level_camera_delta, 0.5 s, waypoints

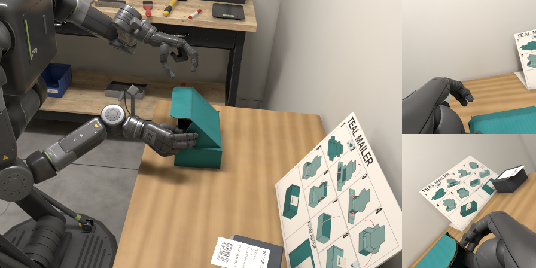R 27 683 988, 88 26 39, 42 -6 -90, 0, tips 16 38 124, 24 54 125, 7 53 125, -10 43 55, -22 42 51. L -11 569 1166, 39 85 -36, -92 32 -24, 51, tips 15 -14 124, 23 -80 125, 7 -79 125, -10 -40 66, -21 -39 60. Base. Camera 1637, 4 56 83, 100 -8 0

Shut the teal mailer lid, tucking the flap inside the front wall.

R500503501500499501499t497514494i497491496m499495497r500500500l500500500 L517529407520513493499t500500500i500500500m500500500r500500500l500500500 B500500500
